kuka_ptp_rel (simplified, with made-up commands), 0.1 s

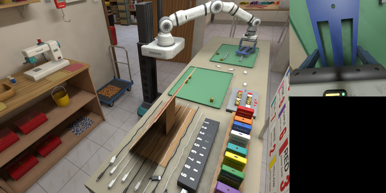R joints -32 70 49 -3 64 136, 674 380 38, -1 -6 -100, -98 20 0, 100. Torso joints 573. Base. Camera 721 -1294 642, -48 65 -59, 84 54 -9

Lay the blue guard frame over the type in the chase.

PTP_REL {A1 0.50, A2 -3.28, A3 4.84, A4 0.01, A5 -1.65, A6 -1.09}
GRIP(90.7)
